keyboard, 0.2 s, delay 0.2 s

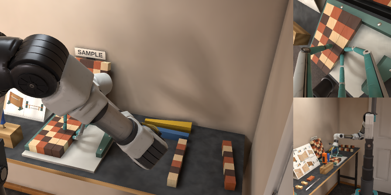R -284 834 1049, -42 90 12, 86 44 -26, 38, tips 0 -45 200, 15 7 200, -14 7 200. Base. Camera 878, 1 53 85, 100 -2 0

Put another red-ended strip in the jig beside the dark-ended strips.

> d1 x1 index 0 1 0
